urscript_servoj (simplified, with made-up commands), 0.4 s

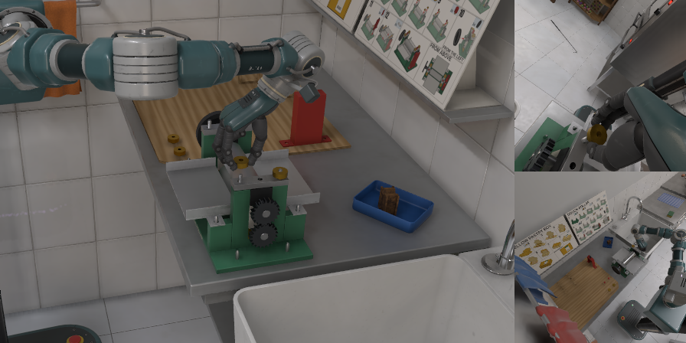R joints 123 62 -129 89 120 -115 -155, 413 -376 1060, 0 1 -100, -100 3 0, 21, tips 15 28 124, 23 64 125, 6 65 125, -10 43 56, -22 42 51. Torso joints 720. Base. Camera -19 -1477 1739, 33 79 -51, 93 -36 6
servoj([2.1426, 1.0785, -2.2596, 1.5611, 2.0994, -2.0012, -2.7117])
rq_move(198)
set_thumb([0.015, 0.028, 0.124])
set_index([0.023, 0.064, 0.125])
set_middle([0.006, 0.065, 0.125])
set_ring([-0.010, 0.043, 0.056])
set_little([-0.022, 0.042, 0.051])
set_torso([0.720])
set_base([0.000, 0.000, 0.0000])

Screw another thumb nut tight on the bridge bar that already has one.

servoj([2.1229, 1.0741, -2.2598, 1.5602, 2.0849, -1.9911, -2.7157])
rq_move(238)
set_thumb([0.015, 0.044, 0.120])
set_index([0.022, 0.057, 0.123])
set_middle([0.006, 0.057, 0.122])
set_ring([-0.011, 0.042, 0.056])
set_base([0.000, 0.000, -0.0001])
